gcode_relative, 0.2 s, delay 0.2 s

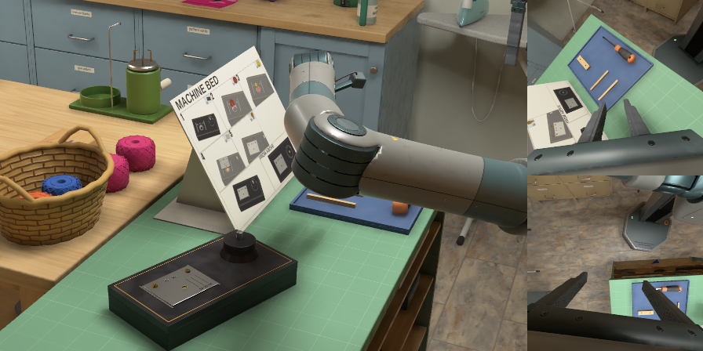R 364 -338 295, 0 0 -100, 0 100 0, 128. L 563 162 142, 9 -47 -88, -88 37 -29, 40. Base. Camera -193 1541 843, 50 -76 -42, -83 -56 3

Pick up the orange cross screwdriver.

T2 G91 G1 X-13.1 Y-42.5 Z-0.6 A-4.0 B3.9 C6.0 S40.3
